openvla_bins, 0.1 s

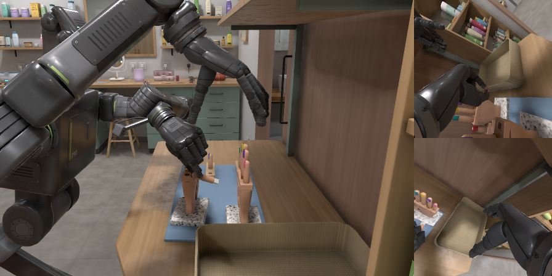R 33 -36 555, 1 96 29, 100 0 -5, 96, tips 15 -12 123, 21 106 124, 4 106 125, -13 107 122, -28 104 102. L -24 80 735, 48 85 20, -41 2 91, 2, tips 15 -35 124, 16 -59 125, 7 -44 65, -10 -43 58, -22 -41 52. Camera 475, -1 -95 -30

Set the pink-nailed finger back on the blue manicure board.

128 128 128 128 128 128 255 128 128 128 128 128 128 128 128 128 128 128 128 128 128 128 132 118 134 117 120 136 0 128 128 128 128 128 128 128 128 128 128 128 128 128 128 128
